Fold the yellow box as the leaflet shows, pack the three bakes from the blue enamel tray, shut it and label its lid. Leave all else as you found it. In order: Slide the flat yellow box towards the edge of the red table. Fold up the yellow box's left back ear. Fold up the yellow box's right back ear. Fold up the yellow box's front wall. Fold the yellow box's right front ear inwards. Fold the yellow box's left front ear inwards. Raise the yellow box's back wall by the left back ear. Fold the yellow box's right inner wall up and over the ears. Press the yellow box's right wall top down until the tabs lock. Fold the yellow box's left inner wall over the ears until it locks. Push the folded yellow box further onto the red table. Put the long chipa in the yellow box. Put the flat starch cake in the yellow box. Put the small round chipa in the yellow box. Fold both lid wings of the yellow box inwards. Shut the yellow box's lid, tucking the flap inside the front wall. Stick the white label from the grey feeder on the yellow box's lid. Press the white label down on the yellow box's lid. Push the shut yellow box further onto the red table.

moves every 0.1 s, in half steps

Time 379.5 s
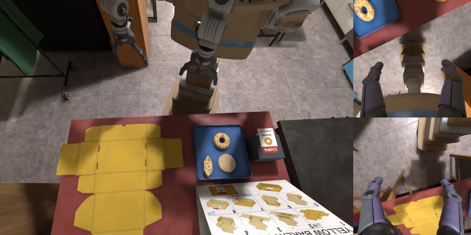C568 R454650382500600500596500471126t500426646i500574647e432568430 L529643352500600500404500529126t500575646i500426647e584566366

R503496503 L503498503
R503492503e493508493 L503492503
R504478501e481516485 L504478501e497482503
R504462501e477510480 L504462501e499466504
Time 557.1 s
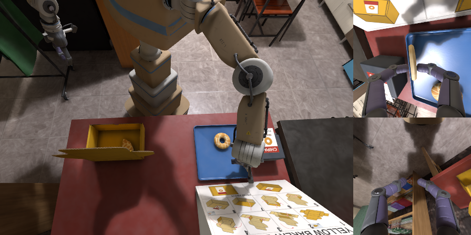C568 R383653376482597481574500433023t500480646i500519646e360572425 L588685272538592501408538498013t500516630i500486630e556589316

Lt500499499i500504499
Li500501500
Lt500497499i500503499
Lt500500501i500500501
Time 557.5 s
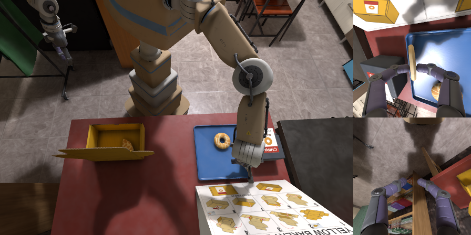C568 R383653376482597481574500433023t500480646i500519646e360572425 L588685272538592501408538498010t500515630i500489630e556589316

Lt500498500i500503499
Li500503499
Lt500497499i500504499
hold
Li500503499
Lt500497499i500503499
hold
Li500503499
Li500504498
L499488504
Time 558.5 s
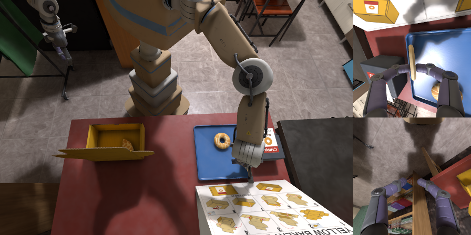C568 R383653376482597481574500433023t500480646i500519646e360572425 L588685272538592501408538498006t500513630i500490630e556589316

L496478504
L493468504
L493458504
L484450507500494500500
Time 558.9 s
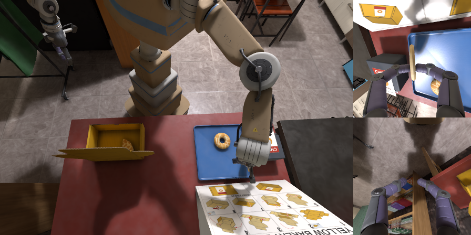C568 R383653376482597481574500433023t500480646i500519646e360572425 L587679272538593501408538498006t500513630i500490630e558586318

L470450510500488500500
L439462519500470500500
L414478528501452499500
L396486532501442499500
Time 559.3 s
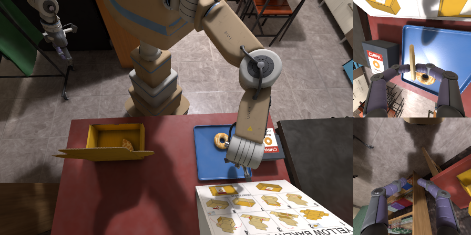C568 R383653376482597481574500433023t500480646i500519646e360572425 L573672276537593510411538474006t500513630i500490630e556584316

L389488533501438499500
L391488533503436500500
L394486533500434500500
L396484535500432500500
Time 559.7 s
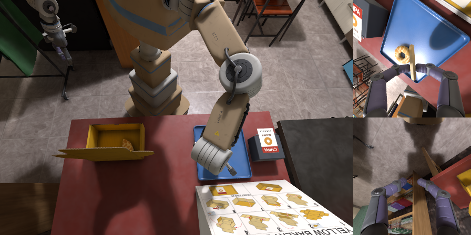C568 R383653376482597481574500433023t500480646i500519646e360572425 L550670282529592525432538437006t500513630i500490630e544581310

L394484536501430501500
L394482536501430501500
L393482535501428501500
L396480535501426501500
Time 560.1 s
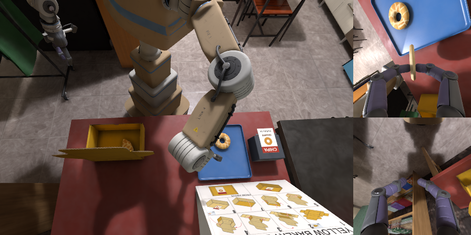C568 R383653376482597481574500433023t500480646i500519646e360572425 L527667289513593536471538412006t500513630i500490630e536578308

L396478535500424500500e490486501
L394476536500420500500e507488504
L393476535501418501500e520498506
L396474532501418501500
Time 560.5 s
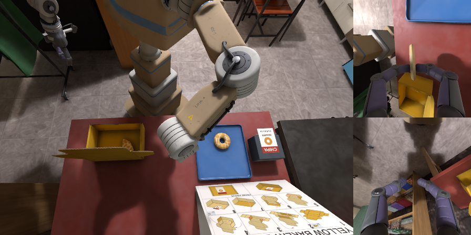C568 R383653376482597481574500433023t500480646i500519646e360573425 L504663295492593537524537410006t500513630i500490630e539576309

L393472529501414501500
L397472528500414503500
L396470526500412503500
L396470521499412501500
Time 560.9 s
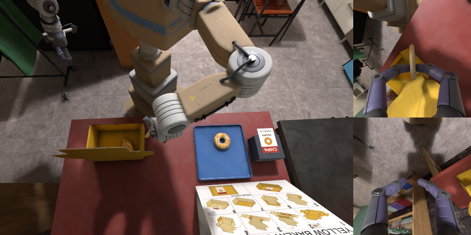C568 R383653376482597481574500433023t500480646i500519646e360572425 L485658299475593527567536435006t500513630i500490630e545578311

L393472515501414501500
L390478506500420503500e462496485
L390484501500428503500e440492481
L388494494499442501500e418494478
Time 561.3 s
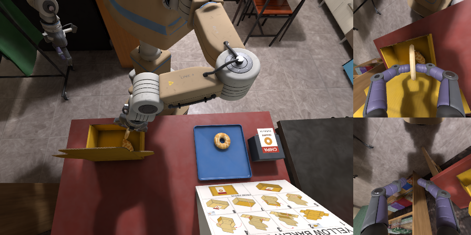C568 R383653376482597481574500433023t500480646i500519646e360572425 L459654299465593506593536488006t500513630i500490630e537577308

L391508485499458501500e399502482
L392516481497472503500
L397524480497482503500
L411526482499490501500
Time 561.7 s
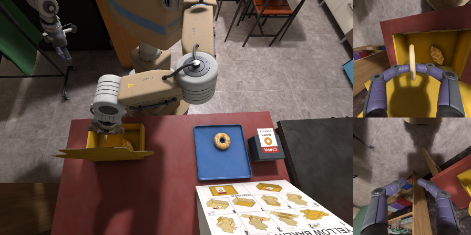C568 R383653376482597481574500433023t500480646i500519646e360572424 L437658294464593499593536505006t500513630i500490630e516578306

L429522486499496501500
L448516490
L466512495
L484504499
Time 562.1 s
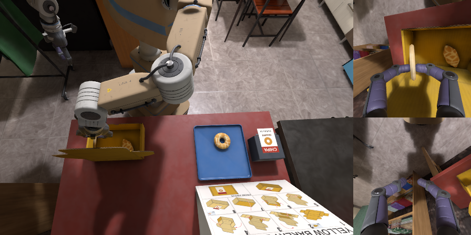C568 R383653376482597481574500433023t500480646i500519646e360572424 L427662291464593499593536506006t500513630i500490630e504581307

hold
hold
L500498503499500501500
hold
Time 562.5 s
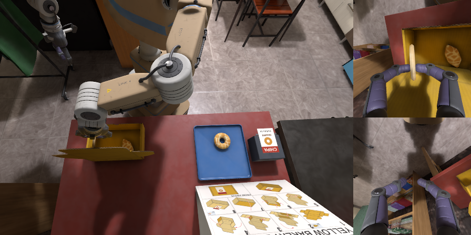C568 R383653376482597481574500433023t500480646i500519646e360572424 L427662291463593498593537506006t500513630i500490630e503581307

hold
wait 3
L504498504
hold
L501496504
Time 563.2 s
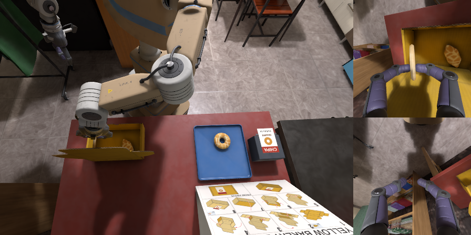C568 R383653376482597481574500433023t500480646i500519646e360572424 L427662291463593498593537506006t500513630i500490630e504581307

hold
hold
L500504503
L500514503
L501526504
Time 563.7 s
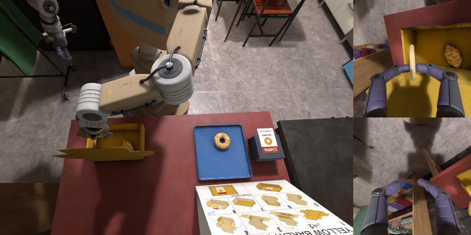C568 R383653376482597481574500433023t500480646i500519646e360572424 L427663291463593498593537506006t500513630i500490630e503582307

L501536504
L500544503
L500554503
L501556504499500501500e486530506
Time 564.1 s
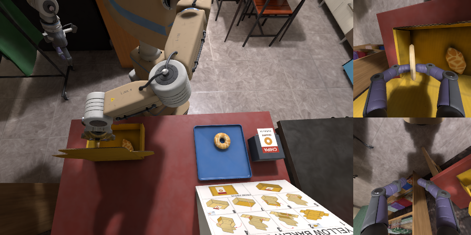C568 R383653376482597481574500433023t500480646i500519646e360572424 L427674291463593498593537506006t500513630i500490630e502588308

L501554504
L500540503
L503526503
L501516504
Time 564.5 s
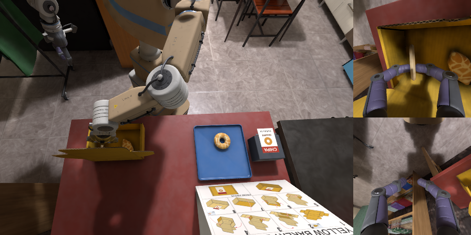C568 R383653376482597481574500433023t500480646i500519646e360572424 L427684291463593498593537505006t500513630i500490630e500593309

L501512504
L500506503
hold
hold
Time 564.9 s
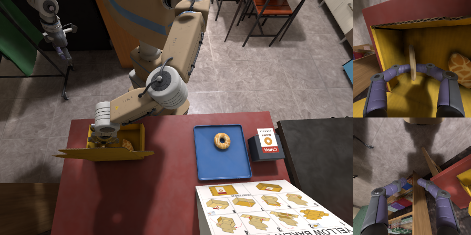C568 R383653376482597481574500433023t500480646i500519646e360572424 L427686291463593498593537505006t500513630i500491630e500594309

hold
Lt500499500i500502499
L499496504t500501500i500501500
Lt500502500i500498500
L497494503t500501500i500499500
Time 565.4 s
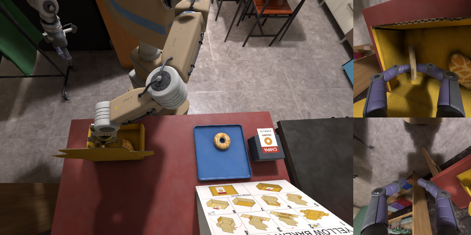C568 R383653376482597481574500433023t500480646i500519646e360572424 L427686291463593498593537505008t500515630i500490630e500594309

Lt500502500i500497500
Lt500500499i500499500
L510498504500500497500t500506500i500492500
L518500504500500494500t500505500
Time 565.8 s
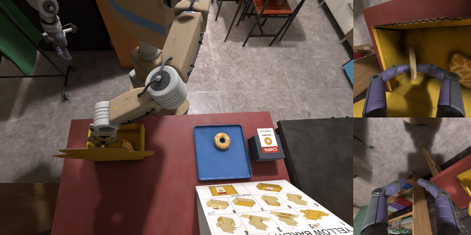C568 R383653376482597481574500433023t500480646i500519646e360572424 L427686291463593498593537505012t500517629i500487630e499594309

L521504504500500494500t500507501i500491501
L521512504500500494500t500504500
L518516504t500505501i500495501
L516518504500500497500t500504500i500495500
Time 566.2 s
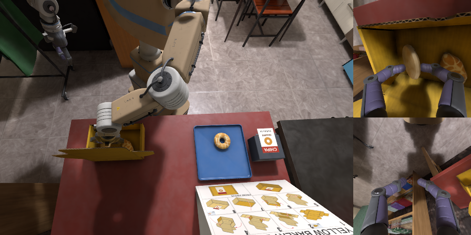C568 R383653376482597481574500433023t500480646i500519646e360572424 L431688291467594498594533506027t500523630i500479631e501595309

L513518504500500497500t500504500i500495500
L509520506500500497500t500504500i500496500
L507522504i500496500
L507522504500500497500t500505500i500496500
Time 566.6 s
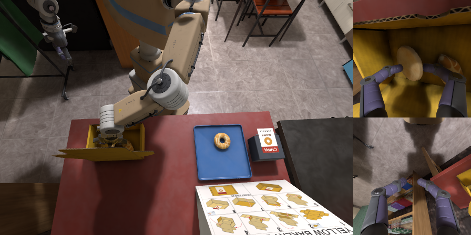C568 R383653376482597481574500433023t500480646i500519646e360572424 L433692292468595498595532506036t500527630i500474631e500597309

L510522504
L516522504t500508503i500496500
L521520504t500510504
L527518504t500512505i500497500
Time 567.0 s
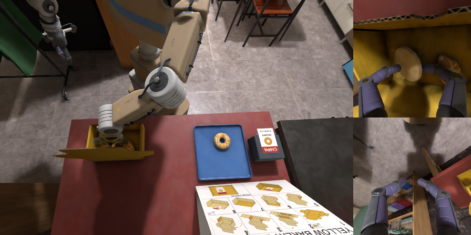C568 R383653376482597481574500433023t500480646i500519646e360572424 L434693292471596498596529505040t500526628i500470631e499597310

L527506504500500503500t500514506
L524492504501500501500t500516506i500498501
L514472503501500499500t500514505
L509450503501500496500t500510504
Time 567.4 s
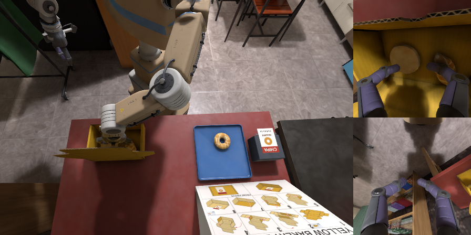C568 R383653376482597481574500433023t500480646i500519646e360572424 L438692292473596498596527506053t500537633i500468631e502595308

L509422503500500494500t500499499e500448492
L514406506500500492500t500492497
L517410506501500490500t500491496
L516418504501500490500t500494498
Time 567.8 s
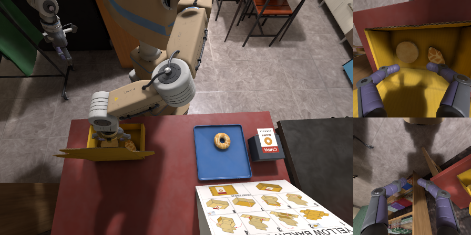C568 R383653376482597481574500433023t500480646i500519646e360572424 L441674292478598498597522506052t500536632i500467632e504584307

L513440504501500490500t500498500
L509458503
L503478503t500499500
hold
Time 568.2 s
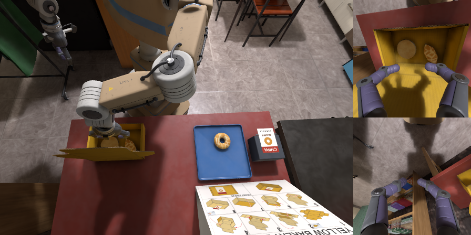C568 R383653376482597481574500433023t500480646i500519646e360572424 L443665292482598499598518506050t500534632i500467632e504579307

hold
hold
L517496508499502499500t500501501i500499501
L537494514t500502502i500498503
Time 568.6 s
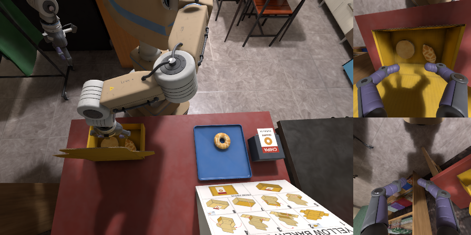C568 R383653376482597481574500433023t500480646i500519646e360572424 L445665293483599499598517505050t500534632i500467632e505579307

L560490519497504500500i500498503
L577490522496508499500t500503503i500496505
L599494522496510496500t500502504e582492499
L615500520496512496500t500503504i500496505e598494506
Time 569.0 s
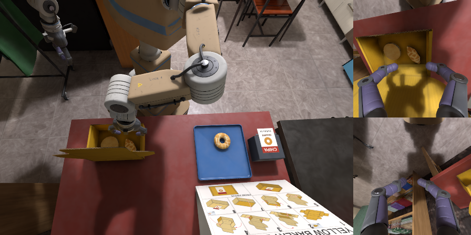C568 R383653376482597481574500433023t500480646i500519646e360572424 L463664296484599496599516499058t500537636i500462637e521577306

L623508517496512496500t500503505i500498504
L623516512494512494500t500503503i500497505
L626520506494512494500t500503504i500498504
L622520502494510494500t500503504i500497505
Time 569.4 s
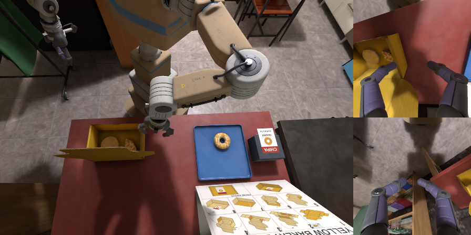C568 R383653376482597481574500433023t500480646i500519646e360572425 L489668298486599493599513489066t500541641i500458643e545580311

L624520502494510494500t500503505i500497504
L623518500494510494500t500504504i500496503
L623516500493510493500t500504502
L623512500493508493500t500506501i500496501
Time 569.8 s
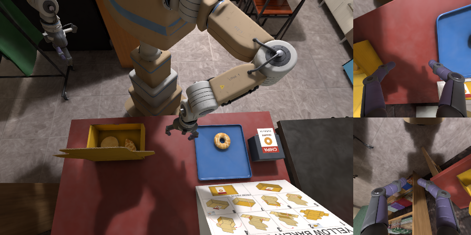C568 R383653376482597481574500433023t500480646i500519646e360573425 L516672297489599490598509482075t500546646i500454647e566584323

L624508502493508493500t500504500
L624504505494508494500t500505500i500496500
L623500506494508494500e554514582
L625496508494508494500t500504500i500496500e547514583
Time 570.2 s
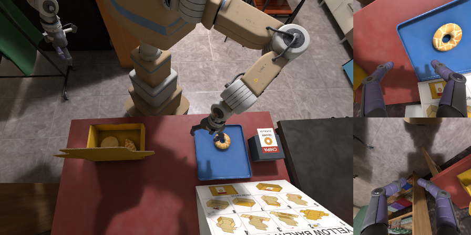C568 R383653376482597481574500433023t500480646i500519646e360573425 L542674297492599486597505476084t500551646i500450647e581587342

L623494509496508493500e536510575
L615494509496506493500t500504500i500496500
L582510508496504496500
L542524505497502497500i500497500
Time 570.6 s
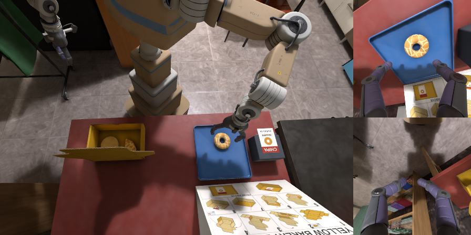C568 R383653376482597481574500433023t500480646i500519646e360572425 L563675299494599484596501472092t500555646i500446647e587588356

L520524503t500501500
L511516503
L504506504499500499500
hold
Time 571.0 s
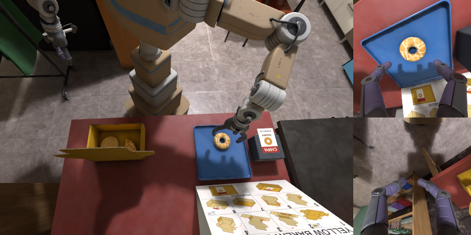C568 R383653376482597481574500433023t500480646i500519646e360573425 L565679299495599484596500472094t500555646i500445647e587588356

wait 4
L499496501
hold
hold
hold
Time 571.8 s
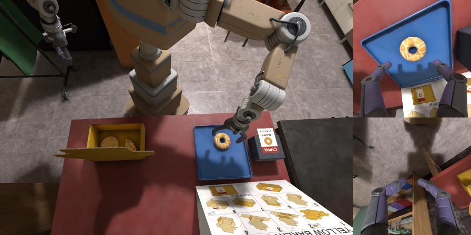C568 R383653376482597481574500433023t500480646i500519646e360572425 L565679298495599484596500472094t500555646i500445647e587588356

L500506503
L500516503t500499500
L503526503
L504534501
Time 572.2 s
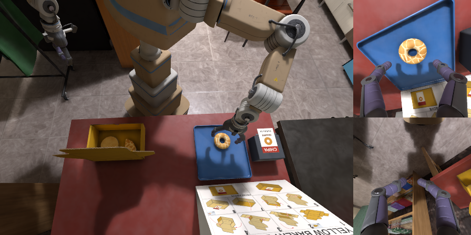C568 R383653376482597481574500433023t500480646i500519646e360572425 L565683298495599484596500472093t500555646i500445647e587589355

L503536503
L501536504t500501500e494514489
L500534503e493518487
L500532503
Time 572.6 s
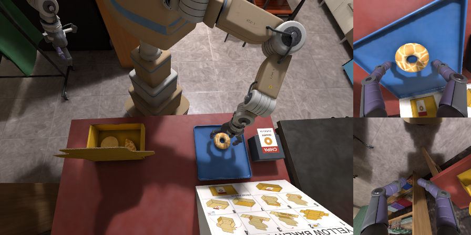C568 R383653376482597481574500433023t500480646i500519646e360573425 L566692298495599484596500472093t500555646i500445647e586592353

L500516503
L501504504
hold
Lt500497500i500503500
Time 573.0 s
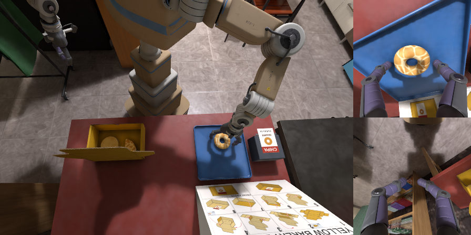C568 R383653376482597481574500433023t500480646i500519646e360572425 L566694299495599484596500472093t500555646i500445647e585593352

Lt500496500i500504500
Lt500497500i500503500
Lt500498500i500503500
Lt500502500i500499500
Lt500498500i500505500
Li500502500
Li500504500
Li500500499
Lt500498500i500505500
Lt500497500i500502500
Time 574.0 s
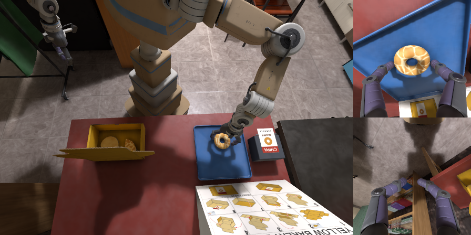C568 R383653376482597481574500433023t500480646i500519646e360572425 L566694298495599484596500472080t500549646i500453647e585593352

Lt500498500i500504500
Lt500495500i500509500
Lt500500501i500502500
Lt500496500i500507500
Lt500495500i500507500
Lt500494499i500508499
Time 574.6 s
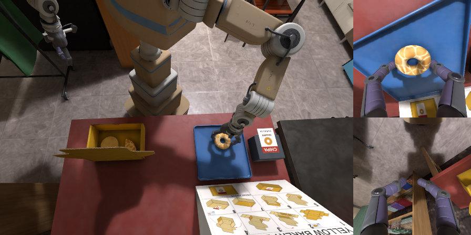C568 R383653376482597481574500433023t500480646i500519646e360572425 L566694298495599484596500472071t500546646i500458647e585593352

Lt500494500i500508499
hold
Lt500494500i500508499
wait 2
L499482501
L499468501
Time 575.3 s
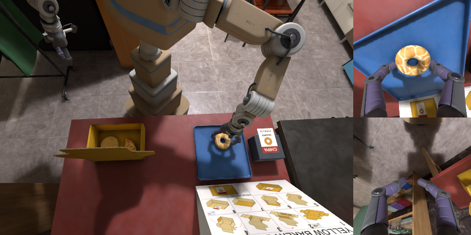C568 R383653376482597481574500433023t500480646i500519646e360572425 L566693298495598483596500472070t500545646i500459646e585592352

L500452503
L496440504
L479440507501500504500
L455450509501502507500
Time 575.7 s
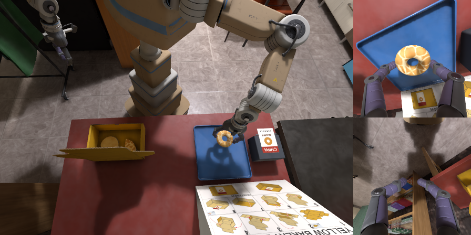C568 R383653376482597481574500433023t500480646i500519646e360572425 L565683299495598483596500472070t500545646i500459646e587589355

L419466511503504508500e493506482
L393478512504504510500
L378480509503502508500
L377478508501502507500
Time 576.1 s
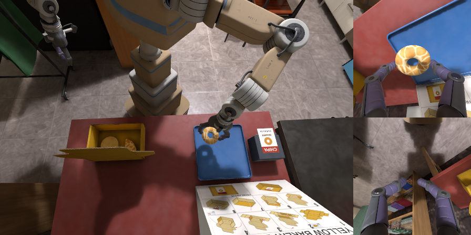C568 R383653376482597481574500433023t500480646i500519646e360573425 L544677300488598485595507470070t500545646i500459646e584589349

L373476507501504507500
L377474505
L378472504501504504500
L378472501500504503500
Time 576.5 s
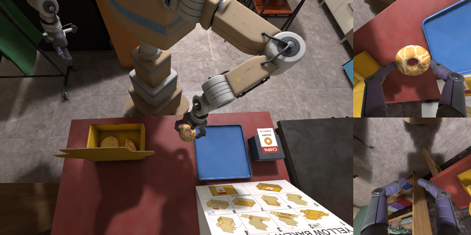C568 R383653376482597481574500433023t500480646i500519646e360572425 L517672301485598486594510468070t500545646i500459646e574586331

L378472501500504503500
L377472500500504503500
L376474498500504500500e383466427
L377476497500504500500e371466437
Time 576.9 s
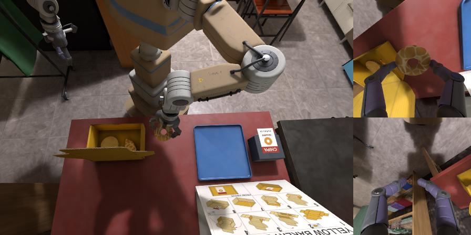C568 R383653376482597481574500433023t500480646i500519646e360572425 L491667300484598487593511465070t500545646i500459646e552580314

L380476494499504499500
L377480494499506499500
L375484492497506497500
L377486488497506497500
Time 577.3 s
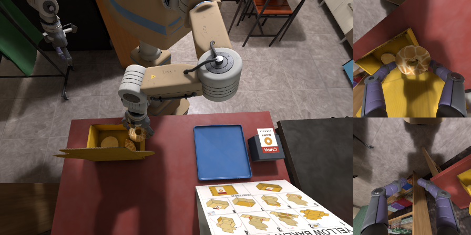C568 R383653376482597481574500433023t500480646i500519646e360572425 L465664298486598487592508462070t500545646i500459646e525575306

L377492485497506494500
L381500484497506494500e362496518
L398510481496506493500
L418514481494506494500
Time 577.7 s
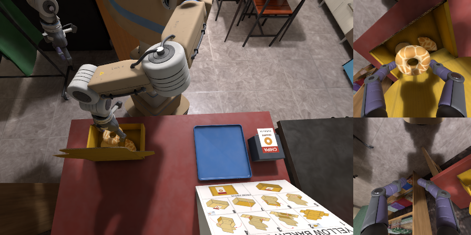C568 R383653376482597481574500433023t500480646i500519646e360572424 L441664294490599486591503458070t500545646i500459646e497574309

L445512485496506496500
L467506490497504497500
L484502496
L497500500
